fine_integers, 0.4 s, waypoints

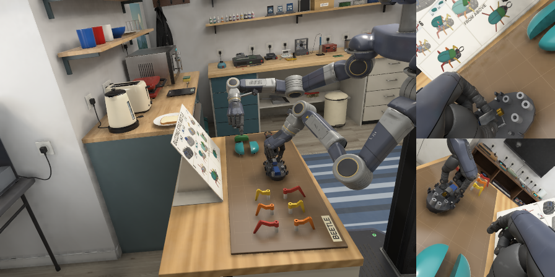R 598 -202 941, 0 25 -97, 0 97 25, 62, tips 15 -6 124, 15 99 125, 6 44 74, -10 40 66, -22 39 59. L 478 -18 879, 0 1 -100, -100 -1 0, 6, tips 15 -31 124, 16 -60 125, 7 -45 63, -10 -43 56, -22 -42 50. Base. Camera 643 1006 1480, 8 -90 -42, -99 -4 -12
59773,-20238,94081,-37,31156,3995,6194,1508,-561,12437,1501,9881,12518,592,4385,7409,-991,4007,6607,-2173,3904,5942,47771,-1750,87877,-22250,22111,87,631,1522,-3128,12411,1557,-6023,12496,660,-4497,6298,-999,-4322,5556,-2202,-4208,5041,0,0,0

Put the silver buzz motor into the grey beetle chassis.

59766,-20244,94079,-37,31156,3999,6220,1528,-571,12398,1506,9887,12516,594,4387,7420,-995,4016,6601,-2123,3898,5858,47749,-1694,87613,-22312,22176,118,0,1822,-4928,11811,1815,-4452,11921,655,-4503,6298,-1010,-4344,5542,-2166,-4209,5032,-3,0,0
